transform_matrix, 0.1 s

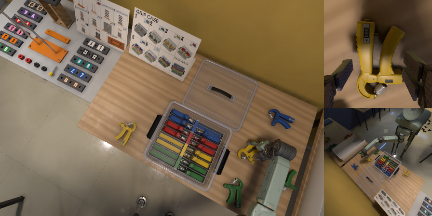R 854 -279 56, 2 0 -100, -47 -88 -1, 76. Base. Camera 600 181 1090, 22 11 -97, 46 -89 0
matrix: 0.882 -0.471 0.021 0.854 -0.471 -0.882 0.003 -0.279 0.017 -0.013 -1.000 0.056; gripper: 0.076
base: 0.000 0.000 0.000

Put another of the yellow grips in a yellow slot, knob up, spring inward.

matrix: 0.970 -0.223 0.101 0.840 -0.228 -0.973 0.044 -0.293 0.088 -0.066 -0.994 0.073; gripper: 0.036
